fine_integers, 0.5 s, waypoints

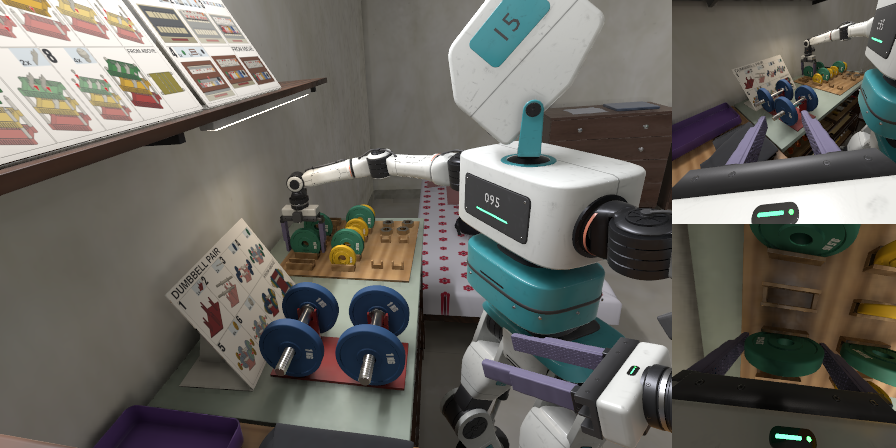R 446 -654 51, 0 0 -100, -85 53 0, 128. L 325 285 285, 36 -88 -30, -93 -38 0, 64. Base. Camera 638 640 695, -22 -89 -40, -96 28 -10
44634,-65365,5106,-15289,27440,18,12780,32481,28504,28476,17554,-11756,12802,6381,0,0,0

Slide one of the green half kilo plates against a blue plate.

44639,-65338,5137,-15289,27419,5,10480,32478,28507,28478,17554,-11754,12802,6381,-4,-6,-4
